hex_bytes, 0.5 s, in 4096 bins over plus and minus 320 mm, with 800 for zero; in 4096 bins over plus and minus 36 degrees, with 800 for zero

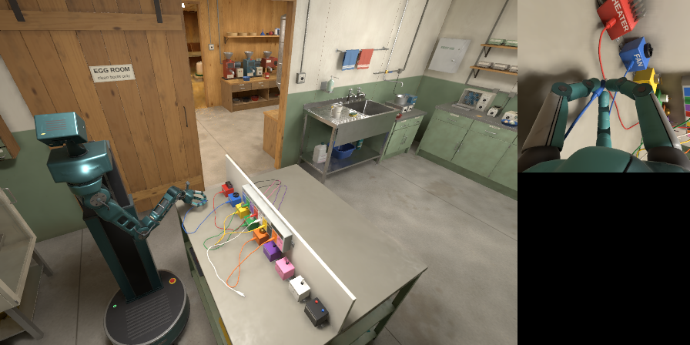R -329 1025 1183, 74 57 35, 63 -41 -66, 11, tips 0 -15 152, 10 6 150, -13 7 152. Base. Camera 1943, 2 56 83, 100 -3 0

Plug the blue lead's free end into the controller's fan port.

86F9FF8B38428297CCF23800800800800800800800800800800800800
